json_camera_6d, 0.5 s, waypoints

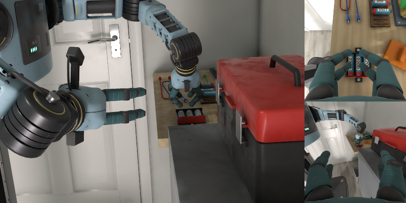R -85 -2 714, 27 -12 95, 96 8 -27, 112, tips 19 -66 131, 19 66 131, -19 66 131, -19 -66 131. L 102 -8 1263, 6 62 78, 100 -7 -2, 16, tips 19 17 131, 19 -16 131, -19 -17 131, -19 17 131. Base. Camera 444, -6 -95 -30
{"right": {"position": [-0.085, -0.002, 0.714], "rotation": [0.039, -0.990, -0.139, 0.961, 0.076, -0.265], "gripper": 0.112, "thumb": [0.019, -0.066, 0.131], "index": [0.019, 0.066, 0.131], "middle": [-0.019, 0.066, 0.131], "ring": [-0.019, -0.066, 0.131]}, "left": {"position": [0.102, -0.008, 1.263], "rotation": [-0.044, -0.783, 0.621, 0.997, -0.069, -0.016], "gripper": 0.016, "thumb": [0.019, 0.017, 0.131], "index": [0.019, -0.016, 0.131], "middle": [-0.019, -0.017, 0.131], "ring": [-0.019, 0.017, 0.131]}, "base": [0.000, 0.000, 0.000]}

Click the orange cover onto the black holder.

{"right": {"position": [-0.085, -0.002, 0.715], "rotation": [0.038, -0.990, -0.138, 0.961, 0.074, -0.266], "gripper": 0.112, "thumb": [0.019, -0.066, 0.131], "index": [0.019, 0.066, 0.131], "middle": [-0.019, 0.066, 0.131], "ring": [-0.019, -0.066, 0.131]}, "left": {"position": [0.211, -0.039, 1.257], "rotation": [0.258, -0.724, 0.640, 0.945, 0.049, -0.324], "gripper": 0.026, "thumb": [0.019, 0.022, 0.131], "index": [0.019, -0.022, 0.131], "middle": [-0.019, -0.022, 0.131], "ring": [-0.019, 0.022, 0.131]}, "base": [0.000, 0.000, 0.000]}
